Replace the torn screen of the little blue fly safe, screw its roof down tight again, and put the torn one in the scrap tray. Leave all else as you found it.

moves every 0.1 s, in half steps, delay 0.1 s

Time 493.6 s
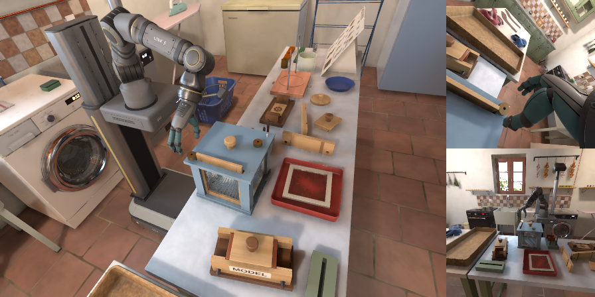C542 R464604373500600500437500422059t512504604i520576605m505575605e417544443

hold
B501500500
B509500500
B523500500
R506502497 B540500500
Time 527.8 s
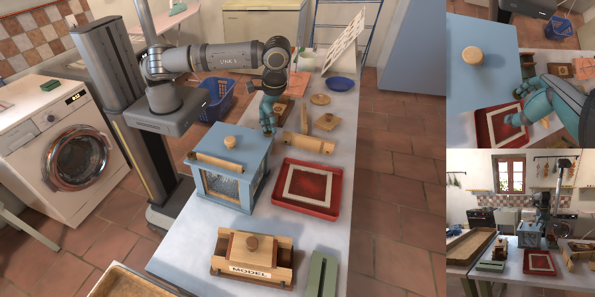C542 R523609388508585448488553584047t512508605i520567605m505568605e452563415

R480512503500666500500i500506500m501503500e477482500
R480510505499668501500i501507500m501504501e476474504
R481510510500668503500i501508500m501505501e474468508
R486510514500668503500i501509500m501505501e476464512
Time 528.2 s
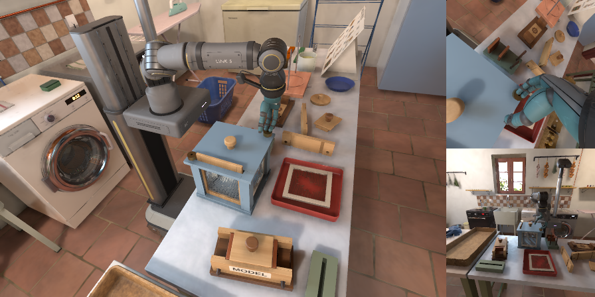C542 R519610389466585460556552564047t512508605i519566605m505568604e449560415

R488512517501668501500i502509500m501505501e477462517
R494512520501668501500i502509501e481460521
R498512521501668501500i502509501e488460525
R504512521503668503500i502509501m501504502e495460530
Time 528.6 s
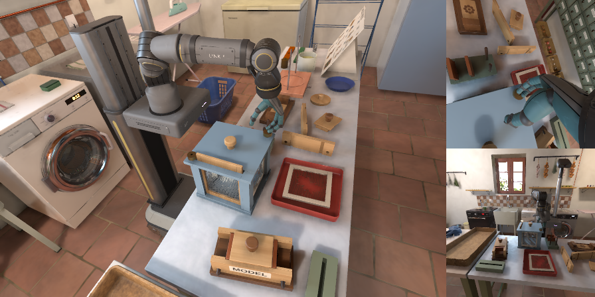C542 R517609393448586501586552497049t512508605i519568605m505570604e446554417

R508514520503668503500i502510500e504464533
R511514517503668503500e509468533
R515514513503666503500i502510499
R518514510504666501500i502510499
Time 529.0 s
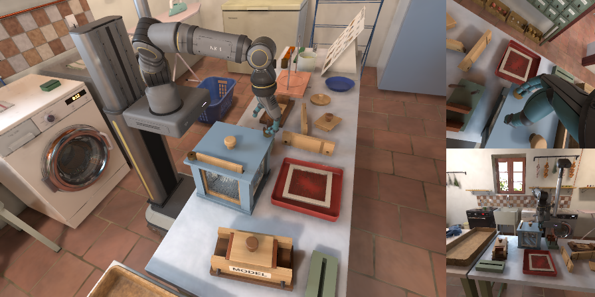C542 R519609397470586541552551432050t512508605i520569606m506571605e445548422

R520514506504668501500
R521514502504668501500m500503501e529494522
R521514496504668501500
R518512493506660500500
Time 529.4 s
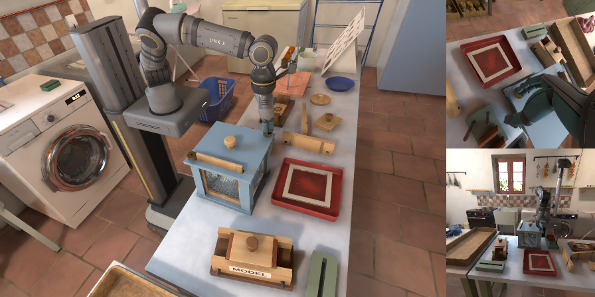C542 R523609398514586550480552417050t512508605i520570605m506571605e448545428

R513500493506618500500i501510500
R509488497503562500500m499503501
R499486504503480500500
R490490507501412501500m499500501e482498490
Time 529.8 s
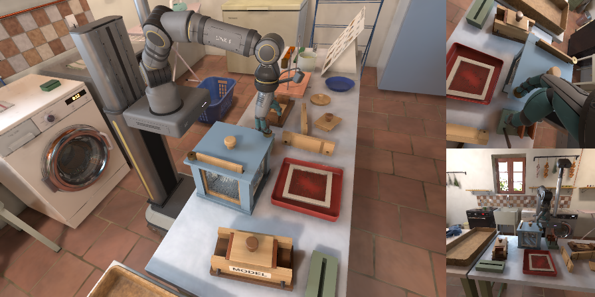C542 R526609396543585531432553449052t512508605i521572606m506573606e452545430

R484496510501366501500i500503500m500498500e472500483
R483498508500344500500i499494500m500497499e471504475
R480500505500338500500i499491500e472508474
R479498501500334500500i499492500e474512473
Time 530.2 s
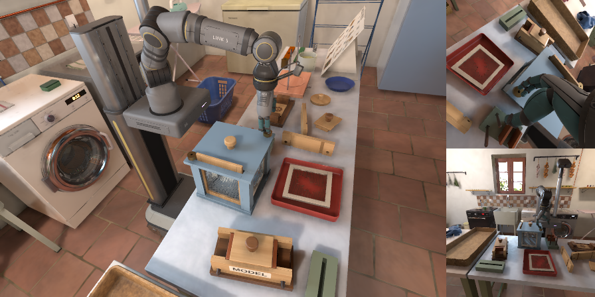C542 R524608398520585549467553421055t512508605i521579605m505572606e449545428

R477500494500334500500e479520470
R479500490500334500500e485526467
R483500486500334500500e489532466
R486500483500334500500e496536465
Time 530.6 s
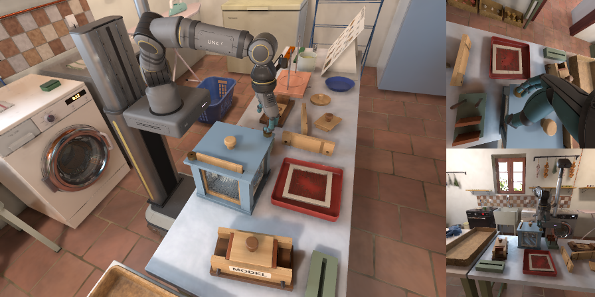C542 R519608398475585546540553425050t512508605i520571605m505570605e446547424

R489500480500334500500e503538466
R493500479500334500500e510540470
R499500479500334500500e515542475
R503500477500332500500e522542479
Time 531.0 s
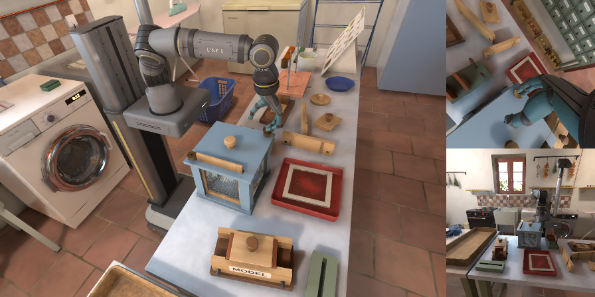C542 R516608394448585510583553484050t512508605i520571605m505570605e445553419

R509500480499332501500e523540483
R513500482499334501500
R517500486499334501500
R520500489500334500500
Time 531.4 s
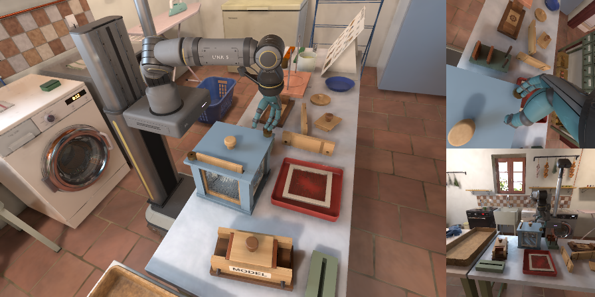C542 R518608389460585465564553555050t512508605i520571605m505570605e448559416

R521500493500334500500
R523502498500342500500e513522496
R516512499500382500500
R508524500500440500500
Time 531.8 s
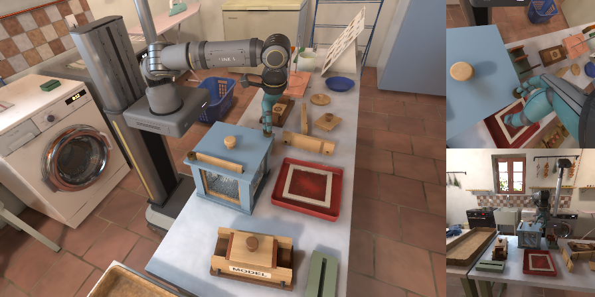C542 R522608387501585447498553585050t512508605i520571605m505570605e452562415

R497524500500522500500
R487516498500590500500
R483514497500636500500
R482512498500658500500i500505501m500503501e483484500
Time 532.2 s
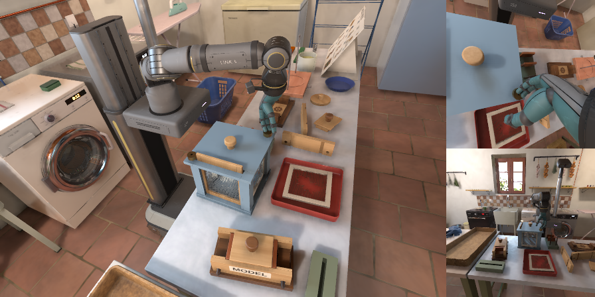C542 R523610388508585448488553584047t512508605i520567605m505568605e452563414

R480510503499666501500i500506501e479480501
R480510505499670501500i501507501m500505501e475476502
R483510511499670501500i501509500e474470508
R486512514501670501500i502509500m501505501e474466511
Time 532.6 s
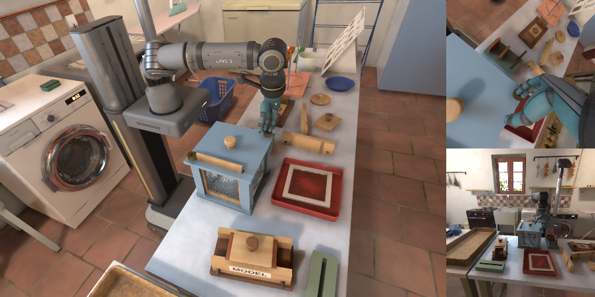C542 R519610389466585460555552565047t512508605i519566605m505568605e449560415

R488512517501668501500i502510500e477462517
R494512520501668501500i502510500e481458521
R498512521500668503500i502510500m501504501e487458527
R503512520503670503500i503510500
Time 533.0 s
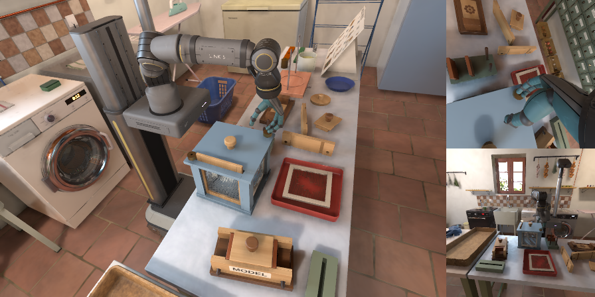C542 R517610393448586501586552498049t512508605i519568605m505570605e446555417

R508514520503670503500i503510500
R511514517504670501500i503510500
R515514513503668503500m501503502e515474533
R518514510504668501500i502511499e519482529
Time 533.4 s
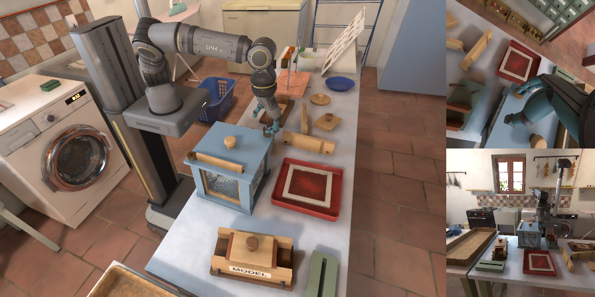C542 R519609397469586541552552432050t512508605i520569605m506571605e445548422

R521514505504668501500i502511499m500502502e524488524
R523514500504670501500e528494523
R520514495504670501500e532498519
R520512492503662500500e532504516
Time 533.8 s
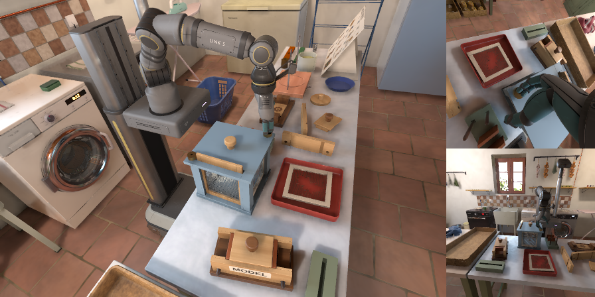C542 R523609398513585550481552417050t512508605i520570605m506571605e448545427

R513500493503620500500
R510486496503572500500i501512500m499503502
R504484499m499503501
Ri500508499
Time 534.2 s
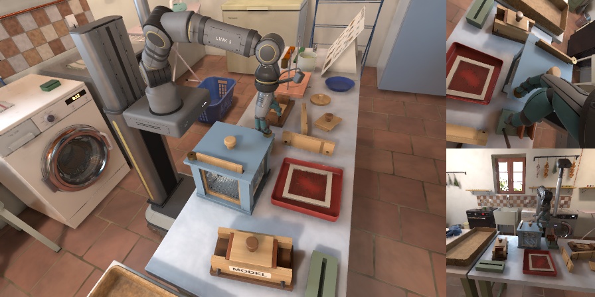C542 R526609396542585531431552449052t512508605i521573605m506572606e452545430

Ri499503499m500498499
Ri499494500
Ri499491501
Rm500499499
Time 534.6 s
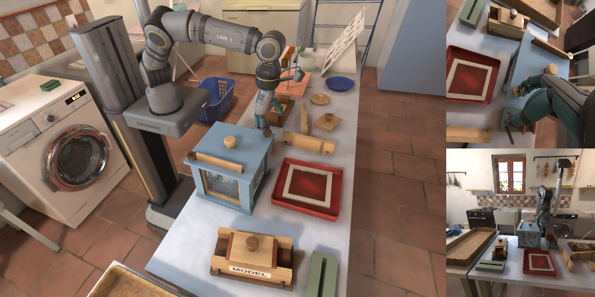C542 R527607396544585529429553453055t512508605i521579605m505572606e453545430

R497500500500474500500i499495500
R494502506500426500500
R489502508500380500500
R481502510500350500500e469500483
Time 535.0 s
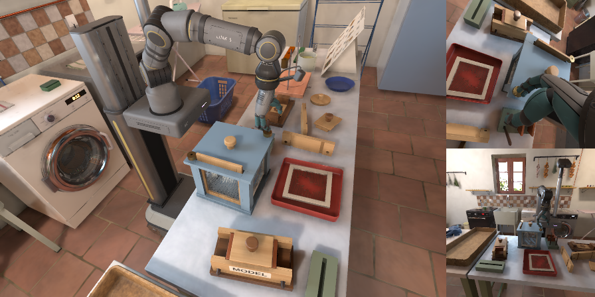C542 R526607396540585534435553446051t512508605i520571605m505571605e452545430

R479500507500338500500e468504475
R477500502500334500500e469512471
R479500498500334500500e475516468
R479500493500334500500e481522469
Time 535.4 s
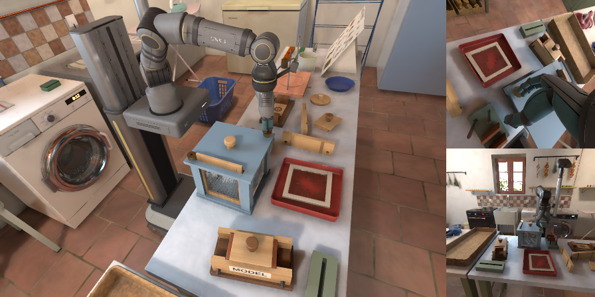C542 R522608398503585553495553415051t512508605i520571605m505571605e448545427

R480500488500334500500e486528466
R483500483500334500500e492534466
R488500481500334500500e501538466
R493500479500334500500e506540469
